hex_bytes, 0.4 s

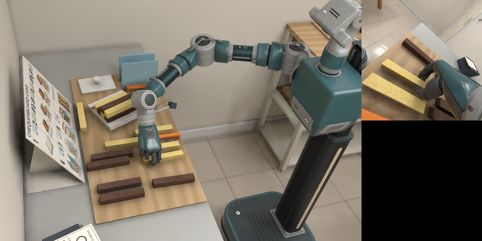R 3 1095 955, 0 100 1, 30 1 -95, 17, tips 15 30 124, 23 62 125, 7 63 125, -10 41 60, -21 40 54. Base. Camera 1128, 7 68 73, 100 -10 0

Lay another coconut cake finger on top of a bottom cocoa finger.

7F67B46597FC7EC885FA880380D8008008008008008008008018067F07F880D7E2800800800
